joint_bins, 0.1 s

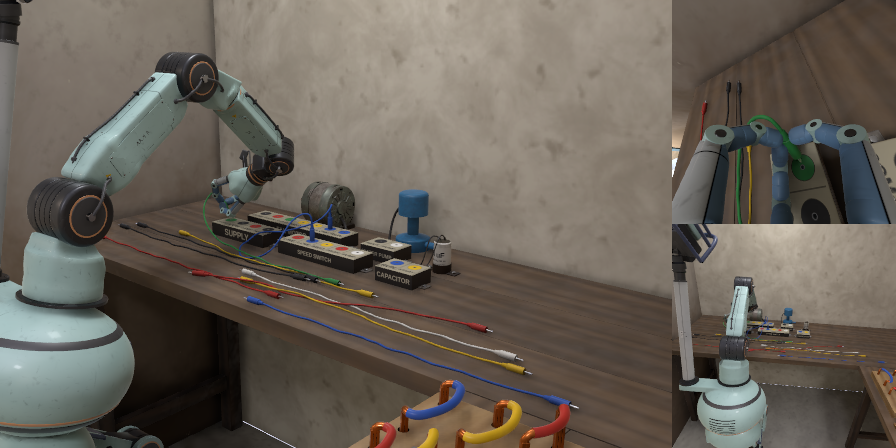R joints -3 35 86 59 68 21, 520 230 71, -8 80 -60, 56 -46 -69, 6, tips 0 -10 130, 12 8 132, -9 0 131. Torso joints 134. Base. Camera -760 -1315 560, 72 64 -26, 66 -75 -1

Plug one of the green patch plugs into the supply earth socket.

127 128 128 129 127 128 0 128 128 128 128 128 128 128 128 128 128 128 128 128
